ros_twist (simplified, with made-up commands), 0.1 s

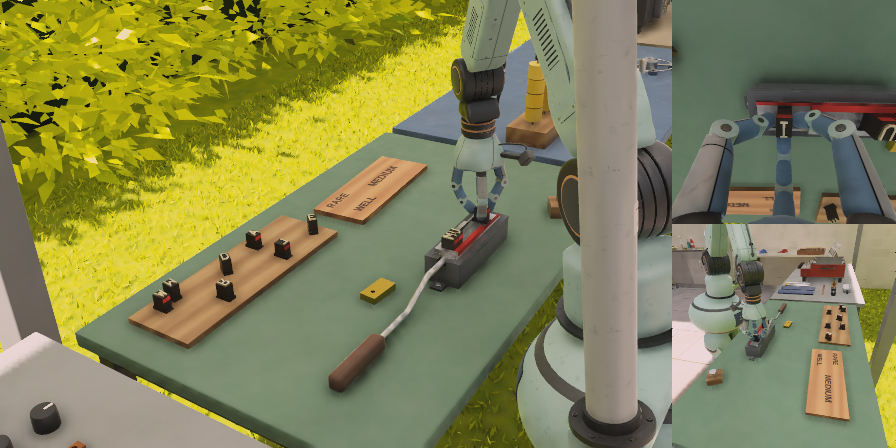R 292 -295 78, -5 -3 -100, 49 87 -5, 20, tips 0 -18 146, 17 9 146, -14 8 145. Base. Camera -230 879 745, 52 -71 -48, -82 -56 -5

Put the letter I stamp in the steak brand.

twist: {linear: {x: -0.004, y: -0.003, z: -0.007}, angular: {x: 0.42, y: -0.07, z: 0.82}}
gripper: {position: 0.036}
thumb: {thumb_x: 0.000, thumb_y: -0.060, thumb_z: 0.000}
index: {index_x: 0.038, index_y: 0.038, index_z: 0.000}
middle: {middle_x: -0.047, middle_y: 0.025, middle_z: 0.009}
cmd_vel: {linear: {x: 0.000, y: 0.000}, angular: {z: 0.00}}
